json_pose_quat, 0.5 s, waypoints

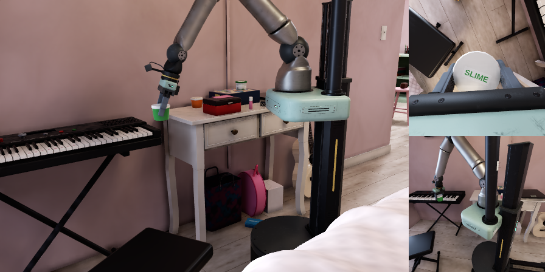R 587 100 876, 34 6 -94, 18 -98 0, 66. Base. Camera 523 1458 1132, -7 -96 -26, -100 8 -3
{"arm": {"position": [0.587, 0.100, 0.876], "rotation": [0.017, -0.981, -0.090, -0.172], "gripper": 0.066}, "base": [0.000, 0.000, 0.000]}

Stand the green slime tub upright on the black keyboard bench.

{"arm": {"position": [0.611, 0.225, 0.728], "rotation": [0.030, -0.968, -0.184, -0.170], "gripper": 0.056}}
